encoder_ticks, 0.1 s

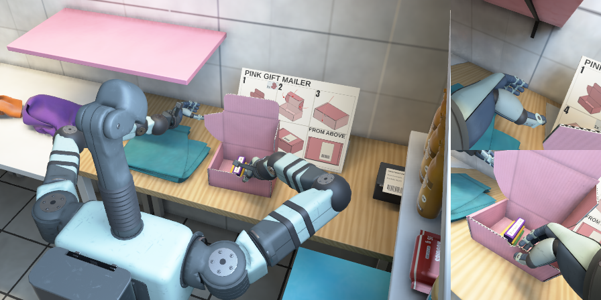R joints 106 39 60 100 27 10 -25, 575 -83 877, -4 47 -88, 100 7 0, 14, tips 13 26 104, 18 51 105, 3 53 105, -11 52 103. L joints 90 37 75 74 7 23 0, 753 157 960, 59 -72 -38, -77 -64 1, 66, tips 13 0 104, 18 -79 106, 3 -79 105, -10 -79 102. Torso joints 672. Base. Camera -437 -436 1920, 70 29 -65, 36 -93 -3
3259,2487,2726,3189,2354,2162,1762,14,13,26,104,18,51,105,3,53,105,-11,52,103,3076,2470,2896,2890,2124,2312,2046,66,13,0,104,18,-79,106,3,-79,105,-10,-79,102,672,0,0,2048

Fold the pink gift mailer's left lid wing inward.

3247,2485,2721,3185,2341,2168,1755,7,13,30,104,18,47,105,3,48,105,-11,46,103,3076,2465,2902,2923,2143,2407,2074,66,13,-1,104,18,-78,105,3,-79,105,-10,-78,102,672,0,0,2048
